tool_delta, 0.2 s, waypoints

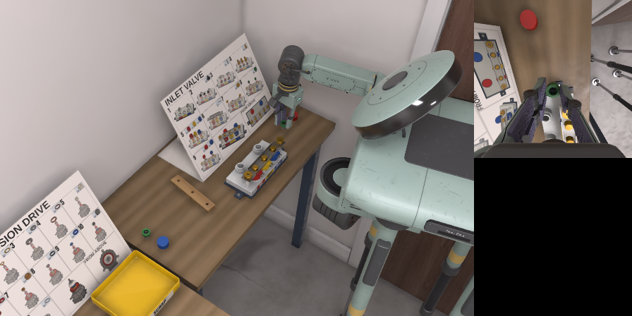R 177 1310 1330, 0 100 0, 74 0 -68, 22. Base. Camera 2178, 1 75 66, 100 -2 0

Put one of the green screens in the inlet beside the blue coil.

R428487486500500426489 B500500500
